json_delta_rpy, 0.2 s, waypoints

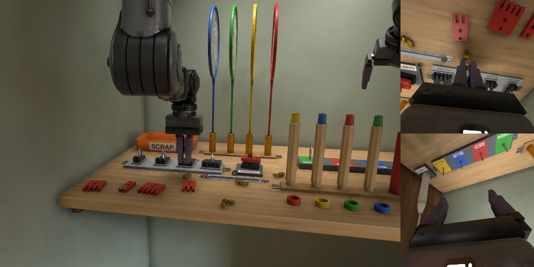R 460 -256 268, 57 -8 -82, 16 99 2, 94. L 350 273 59, 0 0 -100, 0 100 0, 11. Base. Camera -450 80 318, 96 18 -22, 19 -98 1

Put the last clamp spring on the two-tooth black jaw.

{"right": {"position": {"x": 0.1, "y": 0.1, "z": -0.1}}, "left": {"position": {"x": 26.4, "y": 48.7, "z": 6.0}, "rotation": {"roll": 0.3, "pitch": 0.0, "yaw": 0.0}, "grip": 0.00}, "base": {"forward": 0.1, "left": 0.0, "turn_left": 0.0}}
